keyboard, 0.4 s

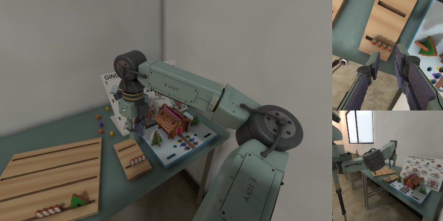R -108 381 405, -6 100 -1, 57 4 82, 25. Base. Camera 539, 0 57 82, 100 0 0

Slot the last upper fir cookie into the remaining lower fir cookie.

> a47 r1 s53 i1 q16 j3
